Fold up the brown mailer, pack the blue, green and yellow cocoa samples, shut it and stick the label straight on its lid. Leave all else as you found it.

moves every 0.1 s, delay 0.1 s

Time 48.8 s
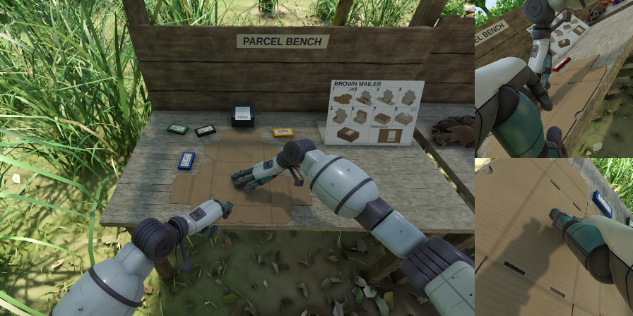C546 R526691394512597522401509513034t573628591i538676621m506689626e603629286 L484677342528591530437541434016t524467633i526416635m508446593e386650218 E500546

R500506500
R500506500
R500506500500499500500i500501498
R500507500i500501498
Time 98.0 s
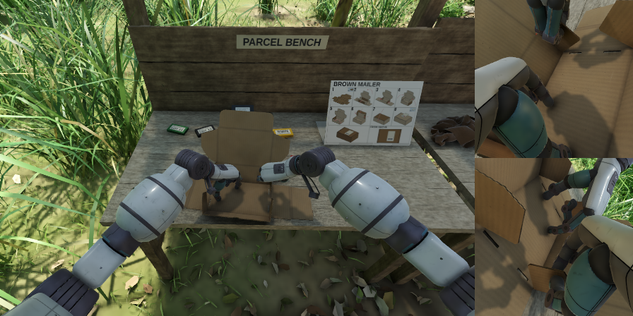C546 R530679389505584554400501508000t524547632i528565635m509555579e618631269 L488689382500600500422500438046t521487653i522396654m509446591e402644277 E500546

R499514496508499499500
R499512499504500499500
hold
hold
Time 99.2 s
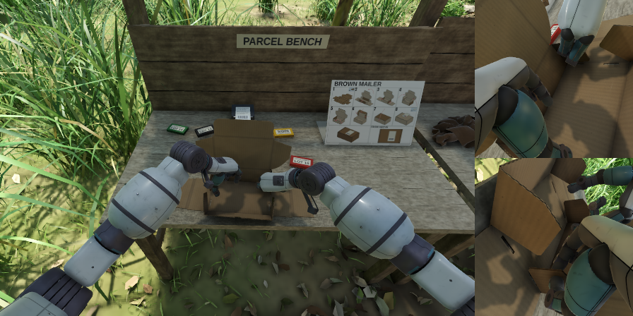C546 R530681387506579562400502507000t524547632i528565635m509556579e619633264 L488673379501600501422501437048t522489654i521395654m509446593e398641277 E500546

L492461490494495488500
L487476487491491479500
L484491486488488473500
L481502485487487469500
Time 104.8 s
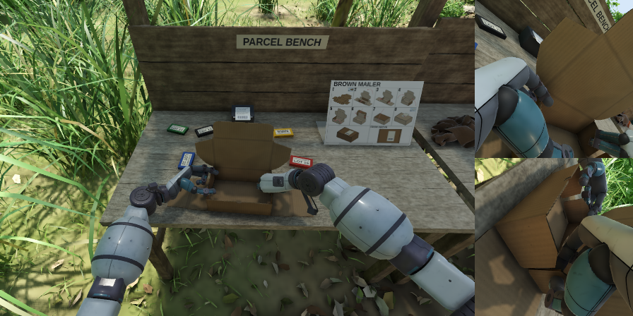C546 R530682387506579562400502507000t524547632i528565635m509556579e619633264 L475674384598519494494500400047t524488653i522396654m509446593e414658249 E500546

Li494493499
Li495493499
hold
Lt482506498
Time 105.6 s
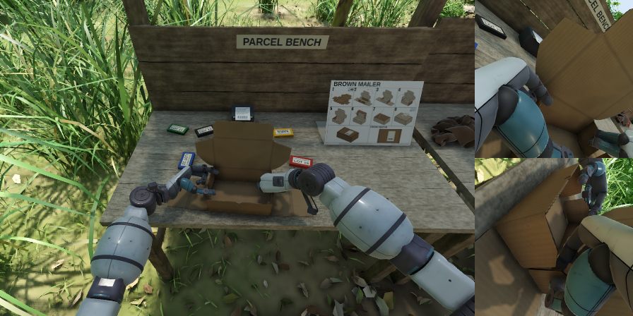C546 R530682387506579562400502507000t524547632i528565636m509556579e619633264 L475674383598519494494500400052t522492653i521393655m509446593e414658248 E500546

Rt500499500 L501513498t484503497
Rt500499500i499501500
Rt500497500i500503500 Li497498499
Rt501493501i500509500m500499503 Lt485503498
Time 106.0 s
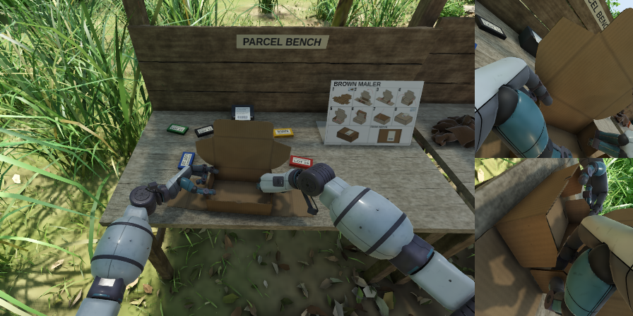C546 R530682387506579561400502507000t524545632i528567636m509556579e619633264 L475674383598519494494500400052t521491653i521392655m509446593e414658248 E500546

Rt501489501i499513499m500498508
Rt500488501i498513500m500498509 Li497500499
Rt500490502i498510500m500499509 Lt486502497
Rt500496500m500500506 Li497501499
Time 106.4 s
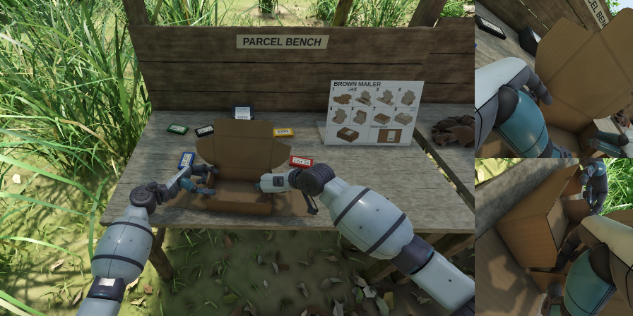C546 R530682387506579561400502507011t524535633i527579635m509554586e619633264 L475674384598519494494500400052t520491653i521392654m509446593e414658248 E500546

Rm500501505 Lt486502498i497501500
Rt500502499
L500514496t487503498
hold
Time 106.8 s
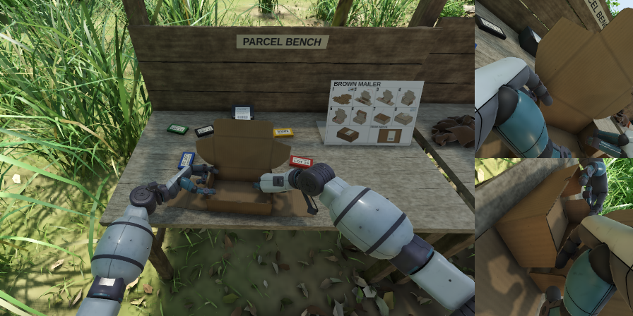C546 R530682387506579562400502507018t524531633i526584636m509554593e619633264 L475674384598519494494500400050t520490653i521394654m509446593e414658248 E500546

R500501501 L501514497i497500500
R499494498 L501514497
R499485495 Lt487505498
R500478493
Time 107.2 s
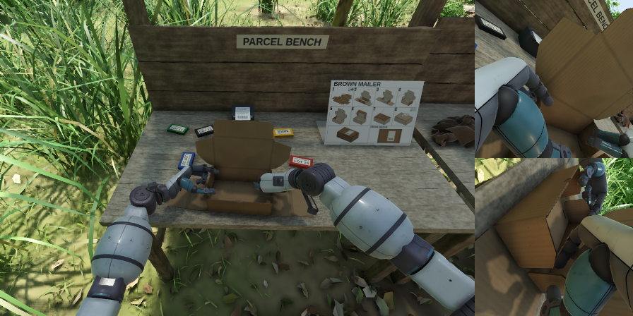C546 R530680386506579561400502507017t524532633i526584636m509555593e620632264 L475674384598519494494500400047t521488653i521395655m509446593e414658248 E500546

R503477492498500501500
R516484494492501504500 Lt487506498
R532495496484503507500
R547507499478504510500 L501515497t487506499
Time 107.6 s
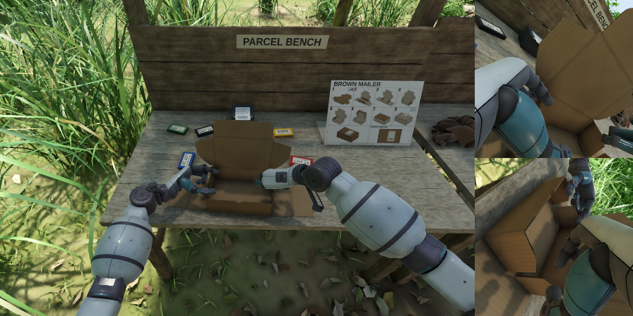C546 R532672383505581559400500508017t524532633i526584636m509555593e624629263 L475674384598519494494500400047t522488653i521395655m509446593e414658249 E500546

R554516500474504512500 Lt487506499
R557520502473504512500 Li497499499
R556521502473505512500
R548523502477504510500 Lt488505498
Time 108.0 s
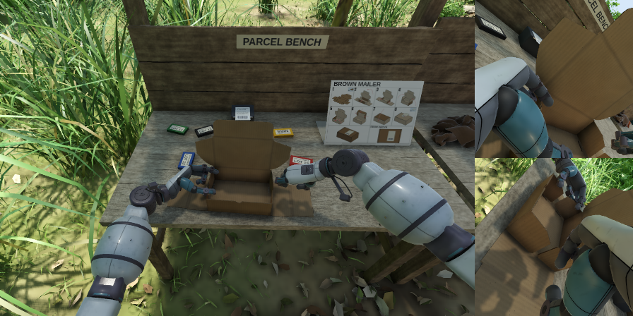C546 R554678380492596526402488516017t524532633i526584636m509555593e631621265 L474674384598519494494500400049t522490654i522396655m509446593e414658249 E500546

R538525502481503508500 Li496498499
R522526502489502505500 L501514496
R509525502 Lt488505498
R501517501 Li496497499
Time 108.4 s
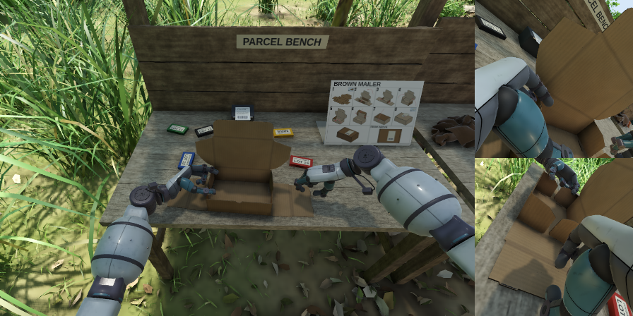C546 R567687379482598505405481523017t524532633i526584636m509555593e628623268 L474674384598519494494500400049t522490654i522396654m509446593e414658248 E500546

R499508501499500499500
Lt488505498
Li495498500
hold
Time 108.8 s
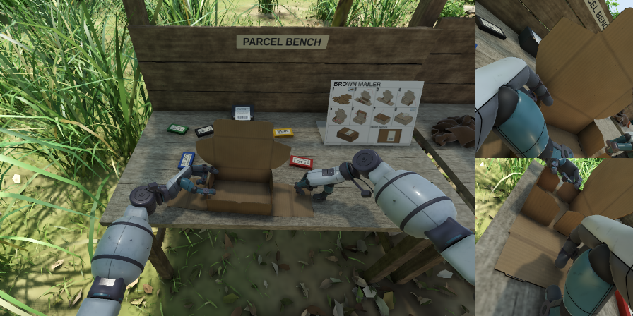C546 R567690379482598504404482523017t524532633i526584636m509555593e627623269 L475674384598519494494501400049t523490653i522394654m509446593e414658248 E500546

R501501501
R502501501
R503501501 Li495500499
R503502501
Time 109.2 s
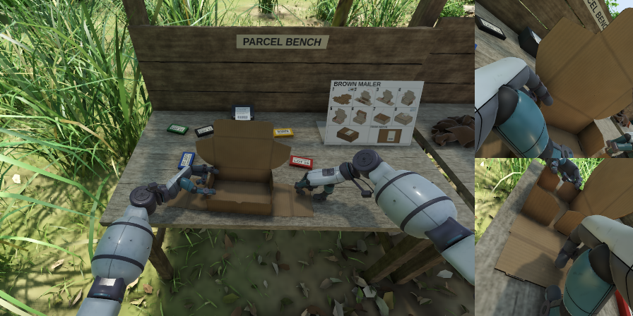C546 R568690379483598504404482523017t524532633i526584636m509555593e627623268 L475674384598519494494501400050t523490653i521393655m509446593e414658248 E500546

R502503501
R501505502
R500507502
R500508502
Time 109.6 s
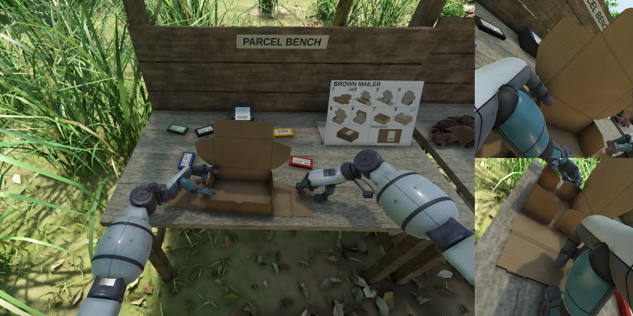C546 R568691379483598504404482523017t524532633i526584636m509555593e627623268 L475674384598519494494501400049t523490653i521395655m509446593e414658248 E500546

R500508501 Lt488504498
R500508501
R499508501
R499501501
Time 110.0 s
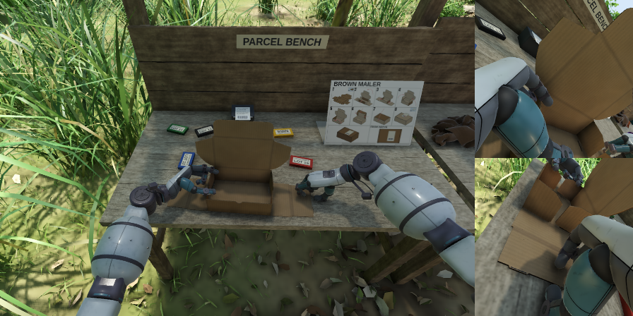C546 R569693379483598504404482523017t524533633i526584636m509555593e626624269 L475674384598519494494501400049t523489653i521395655m509446593e414658249 E500546

Li496500499
hold
hold
hold
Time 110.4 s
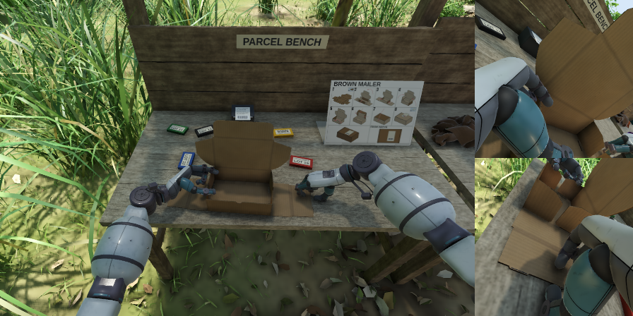C546 R568693379483598504404482523017t524532633i526584636m509555593e626624268 L475674384598519494494501400048t523489653i521396654m509446593e414658248 E500546

Li497497499
R499501502 Lt488505499
R497501502
R495501502 Lt487505499i496497500
R494502502
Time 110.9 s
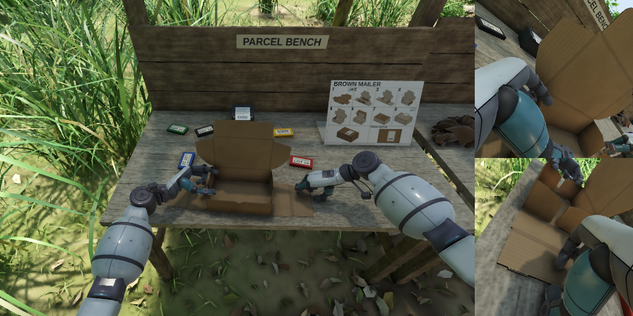C546 R567692379483598504404482523017t524532633i526584636m509555593e626624269 L475674384598519494494501400050t523491653i522395654m509446593e414658248 E500546

R494502502
R494502501
R495502501
R495502502 Lt488503498i496499499
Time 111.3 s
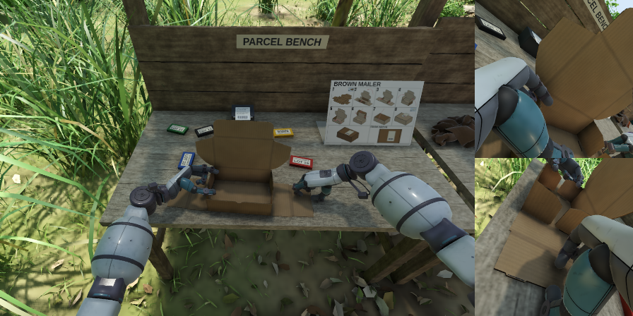C546 R565692379483598504404482523018t524531634i526584636m509555593e625624269 L475674384598519494494501400051t523491654i522394655m509446593e414658248 E500546

R494502502
R500502501
Rt500503499 Li496499499
hold
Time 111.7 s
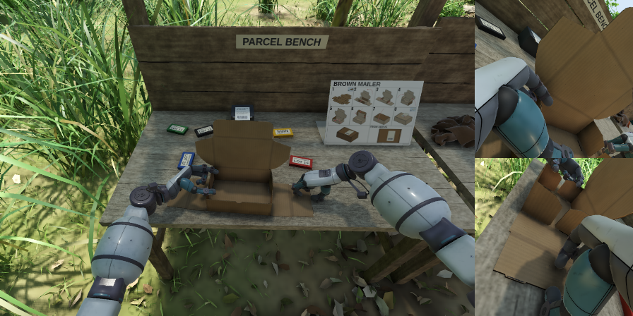C546 R565692379483598504404482523018t524531634i526584636m509555593e625624269 L475674384598519494494501400049t523490653i522394655m509446593e414658248 E500546

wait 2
Rt500503499
R498502502 Li495499500
R496502502
R494501502
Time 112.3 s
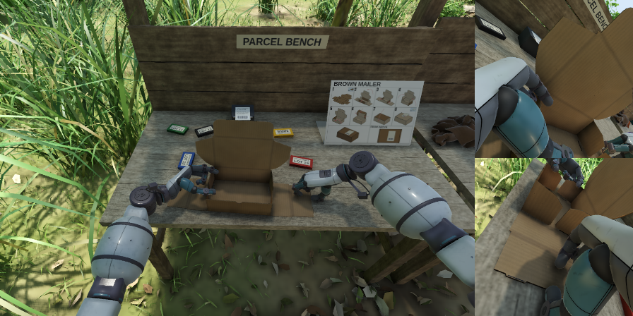C546 R565692379483598504404482523018t524531634i526584636m509555593e625624269 L475674384598519494494501400049t523490653i521394655m509446593e414658248 E500546

R494499502501501502500
R495497502501501506500t501505499
R496494501502500510500t501506498
R496491501503500514500t501506497 Li496499499
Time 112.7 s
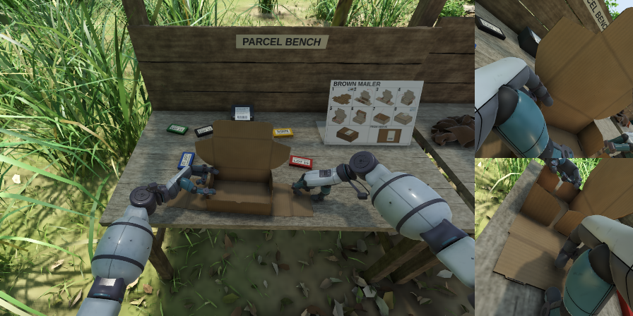C546 R564691380478597506405477524020t523529635i526584636m509555593e625626268 L474674384598519494494501400049t523490653i521395655m509446593e414658248 E500546

R496488501504500517500t502507497 Lt487504498
R495488501504500519500t502508497
R493487502504500519500t502508497 Li496499499
R491488502504501518500t502508497
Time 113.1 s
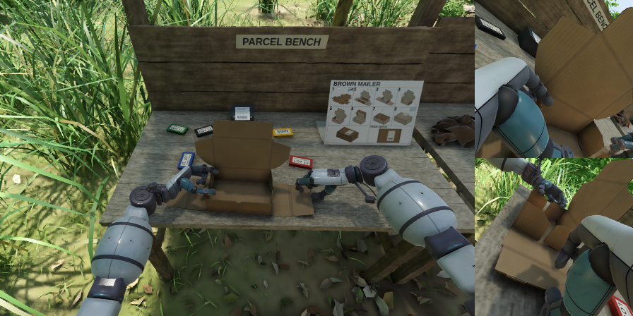C546 R564685380457590511413456521019t523530633i526584636m509555593e622630264 L474674384598519494494501400049t523490653i521395655m509446593e414658248 E500546

R489489502504501517500t502508498
R488491502504500516500 Li496498499
R487492502503500516500t501505500
R486493502503500514500t501502501
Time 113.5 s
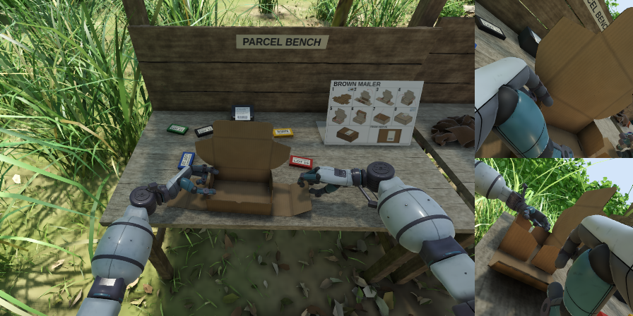C546 R561679380438577516425436518012t525537629i526584636m509555593e617635263 L474674384598519494494501400049t523490653i521395655m509446593e414658249 E500546

R486497502502500511500t501499503e487510500
R484500503502500508500t501496505e489507501
R482505504t501493506
R480505505t500491507 Lt487504499
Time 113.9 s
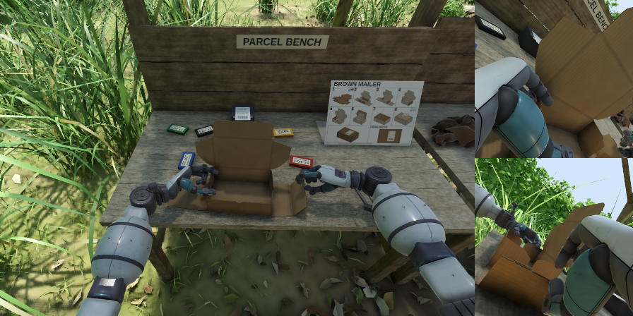C546 R557675380429568518434427516008t525541628i526584636m509555593e614637263 L475674384598519494494501400049t523490653i521395654m509446593e414658248 E500546

R482499504499501498500t499489507
R486483503499501496500t499494503
R484475500499500494500
R480473500498500493500t499499500
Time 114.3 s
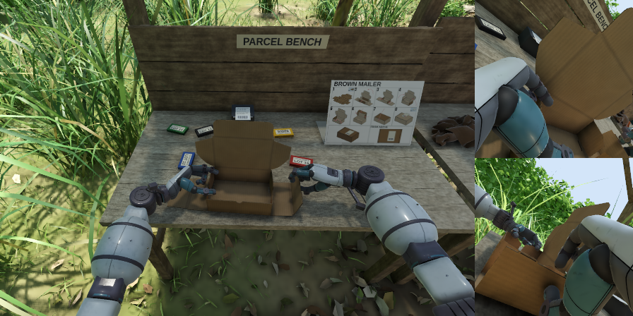C546 R550672381431570518432429517020t524529636i526584636m509555593e614637262 L475674384598519494494501400049t523490654i522395654m509446593e414658248 E500546

R474474501498500492500t500501499
R469477501497500491500t500502498e512488506 Li495498500
R464481502497500490500t500503498 L501515497
R460485503497500489500t500503498 Lt487503498
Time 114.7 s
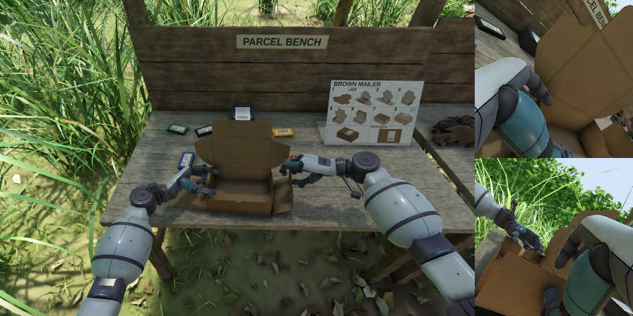C546 R539662381440578515424438519021t524529635i526584636m509555593e619632265 L475674384598519494494501400050t523490654i521394655m509446593e414658248 E500546

R457492503497500488500t501504498
R457497503497500489500
R458502503498500491500t501503498 Li496499499
R462509503498500493500
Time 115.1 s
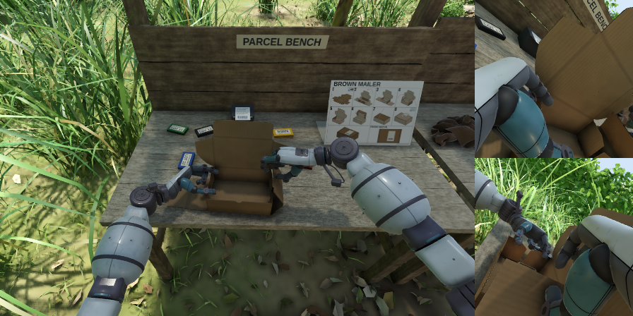C546 R525659381452587512416450521018t524532633i526584636m509555593e618630271 L475674384598519494494501400049t523489653i521394655m509446593e414658249 E500546

R468515503499500495500e486502514 Lt487504498
R475521504499500496500e487503510 Li496498499
R483524504499500496500t500500501
R489522503499500495500t500499501
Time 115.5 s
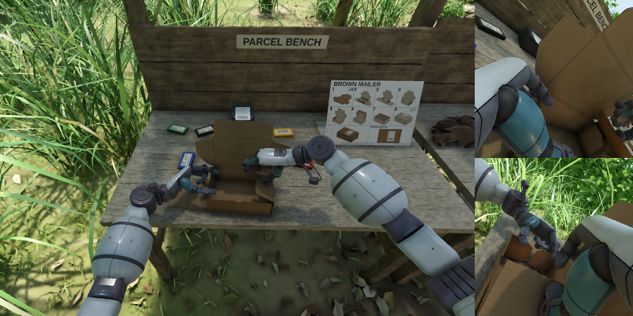C546 R512665382460591510412459522015t525534632i526584636m509555593e611631278 L475674384598519494494501400048t523489653i521395655m509446593e414658249 E500546

R494514502 Li496498499
R501504501t500500501
R511495500500500502500 Lt486505498
R520487500500500504500t500499501 Li495498499
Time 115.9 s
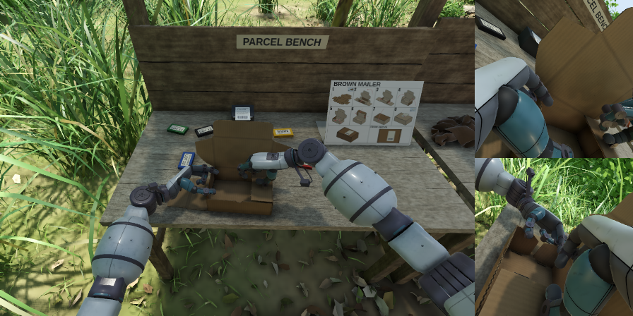C546 R510668382464593510410462522016t524533633i526584636m509555593e611630279 L475674384598519494494501400048t523489653i522395655m509446593e414658249 E500546

R527482499501500506500
R530478499501500506500 Lt486505498
R534479499501500506500t500498501
R538483499501500507500 Lt486506498i495497499
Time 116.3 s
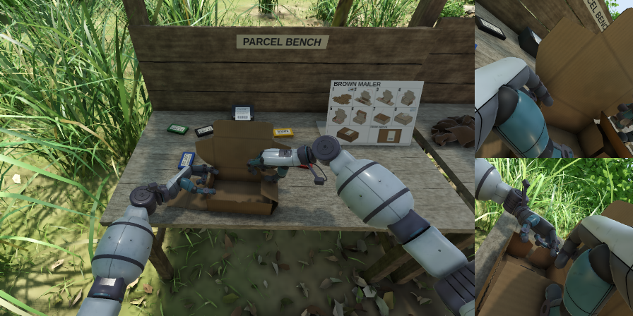C546 R519661381458590511412457521016t524533633i526584636m509555593e616629275 L475674384598519494494501400048t523489653i521395655m509446593e414658249 E500546

R547491498501500508500
R554498498502500509500e517499477
R560505498502501510500t500501500e515500476
R558510498502502510500t500501499e510503477
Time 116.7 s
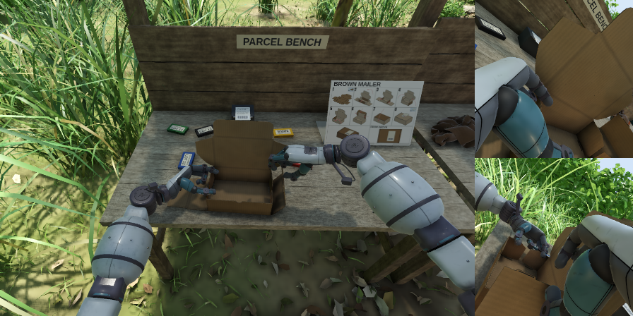C546 R539656380448584514418446520018t524531634i526584636m509555593e625628264 L475674384598519494494501400049t523490653i521394654m509446593e414658249 E500546

R554514498502503510500e506506478
R545517498502504509500e502508480
R535517498502504507500e500507484
R524512499501503505500 Lt486504498
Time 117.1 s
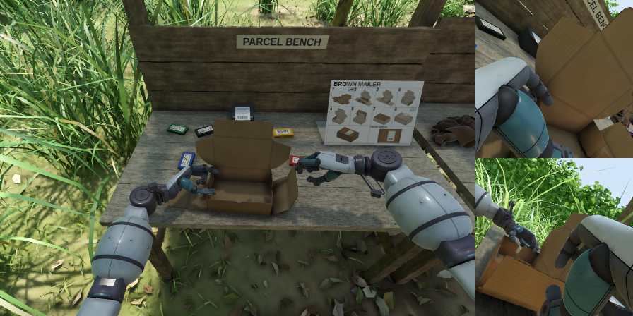C546 R559661378438576519427435522017t524532633i526584636m509555593e626630256 L475674384598519494494501400050t523490653i521394654m509446593e414658248 E500546

R512508500500502502500
hold
Li496499499
hold
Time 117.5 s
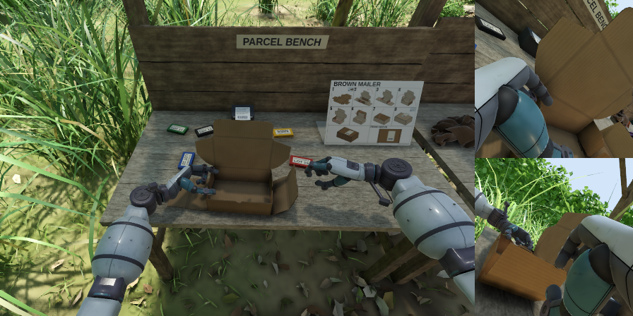C546 R564663378436574521430432523017t524532633i526584636m509555593e626631255 L475674384598519494494501400050t523490653i521394654m509446593e414658249 E500546

hold
Rt500498503i499503504m500500503
Rt500488513i499515515m499502520
Rt500475520i501532519m497523547
Rt499461516i504537513m497553556 Lt487503498
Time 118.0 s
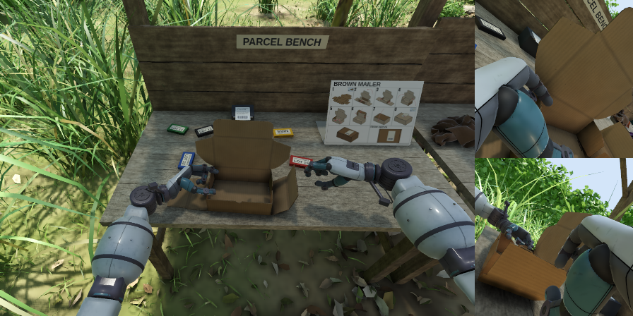C546 R564663378436574521430433523028t524526641i524594646m508554604e626631255 L475674384598519494494501400050t523490653i521395654m509446593e414658249 E500546

Rt500466507i506529503m498566541
Rt498478499m500550516
Rt498491498i502505499m500530502 Li495499500
Rm500514499
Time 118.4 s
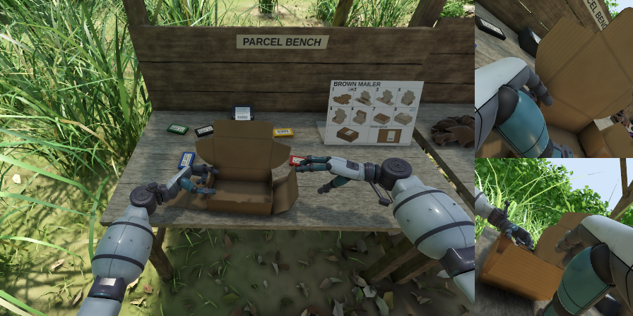C546 R564663378436574521430433523116t523488653i530629654m506620655e626631255 L475674384598519494494501400049t523489653i521395654m509446593e414658249 E500546

hold
hold
R499501502t500501500i500499500m500499500
Rt500504501i500496501m500495500
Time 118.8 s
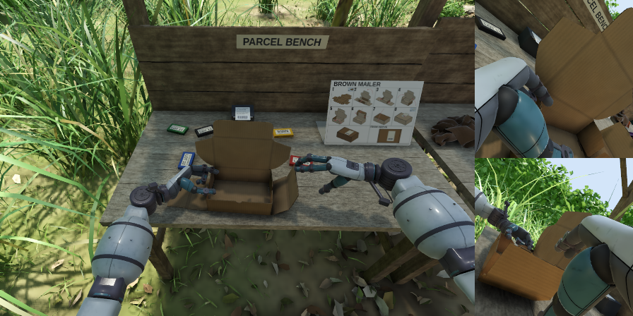C546 R564663378436574521430433523119t522486652i530630654m506630654e626631255 L475674384598519494494501400049t523489653i521395655m509446593e414658249 E500546

R499501502500500501500t500507501i500493501m500491500
R499501502t500510501i500491501m500489500 Lt486504499i496498499
R499501502t499511500i500489500m500489500
R499501502t499511500i500489500m500489500 L501514497
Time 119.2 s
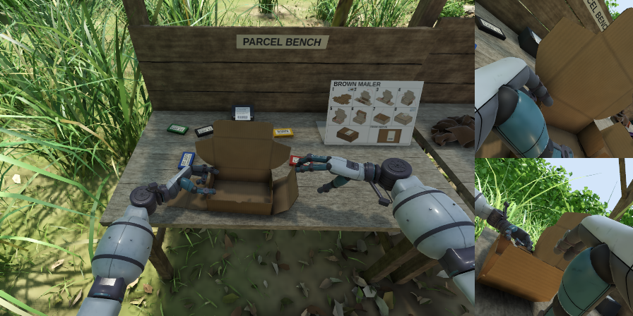C546 R563662378435573521430432523105t522495653i530621655m506620654e625631255 L475674384598519494494501400049t523490653i521395655m509446593e414658249 E500546

R499501502500500501500t499511500i500489500m500489500
R498501502t500511500i500490500m500489500
Rt500512500i500489500m500489500
R499501502t500512500i500489500m500489500
